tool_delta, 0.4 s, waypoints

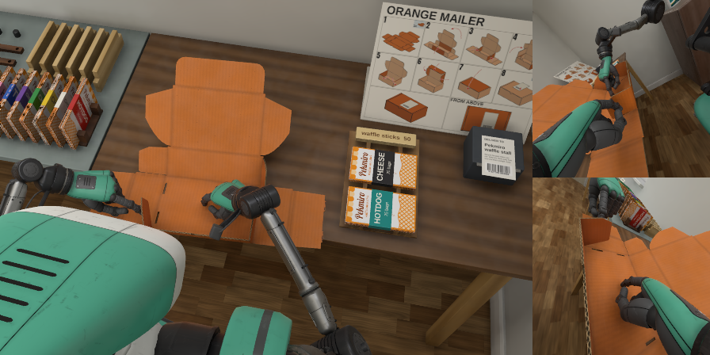R -100 1121 573, 0 100 -1, -68 0 73, 0, tips 33 78 95, 29 112 121, 6 41 64, -10 37 58, -22 37 55. L -350 1096 579, 24 97 1, -97 24 -5, 0, tips 33 -78 94, 29 -108 122, 5 -40 64, -10 -38 59, -22 -37 54. Base. Camera 1890, 0 85 52, 100 1 0

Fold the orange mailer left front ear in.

R500498507504500500500t500501500i500496502m500500500r500500500l500500500 L523440525500499499500t500499500i499497499m500500500l500500500 B500500500
